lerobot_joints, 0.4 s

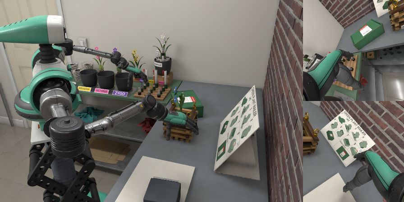R joints 103 92 -106 124 44 -53 60, 478 -380 1049, 22 -4 -98, 96 -20 22, 96, tips 15 -12 123, 21 106 124, 4 106 126, -13 107 122, -28 104 102. L joints 109 77 -118 112 66 -40 34, 513 306 1010, 9 -2 -100, -97 22 -9, 96, tips 15 12 123, 24 -106 124, 6 -106 126, -10 -41 66, -21 -39 60. Torso joints 331. Base. Camera 57 -1156 1650, 32 84 -45, 93 -37 -4
{"right_j1.pos": 102.5, "right_j2.pos": 92.4, "right_j3.pos": -106.4, "right_j4.pos": 124.2, "right_j5.pos": 44.4, "right_j6.pos": -52.5, "right_j7.pos": 60.1, "right_grip.pos": 100, "right_thumb_x.pos": 15.1, "right_thumb_y.pos": -11.9, "right_thumb_z.pos": 123.1, "right_index_x.pos": 21.1, "right_index_y.pos": 105.8, "right_index_z.pos": 124.2, "right_middle_x.pos": 3.9, "right_middle_y.pos": 106.4, "right_middle_z.pos": 125.7, "right_ring_x.pos": -12.6, "right_ring_y.pos": 106.5, "right_ring_z.pos": 121.9, "right_little_x.pos": -27.8, "right_little_y.pos": 104.1, "right_little_z.pos": 102.3, "left_j1.pos": 108.8, "left_j2.pos": 77.1, "left_j3.pos": -117.6, "left_j4.pos": 111.5, "left_j5.pos": 66.4, "left_j6.pos": -39.7, "left_j7.pos": 33.7, "left_grip.pos": 100, "left_thumb_x.pos": 15.4, "left_thumb_y.pos": 11.8, "left_thumb_z.pos": 123.1, "left_index_x.pos": 23.8, "left_index_y.pos": -105.9, "left_index_z.pos": 124.2, "left_middle_x.pos": 6.1, "left_middle_y.pos": -106.4, "left_middle_z.pos": 125.7, "left_ring_x.pos": -10.0, "left_ring_y.pos": -40.6, "left_ring_z.pos": 65.7, "left_little_x.pos": -21.4, "left_little_y.pos": -39.2, "left_little_z.pos": 60.2, "t1.pos": 330.6, "forward.pos": 0.0, "left.pos": 0.0, "turn_left.pos": 0.0}

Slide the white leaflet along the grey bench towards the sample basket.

{"done": true}
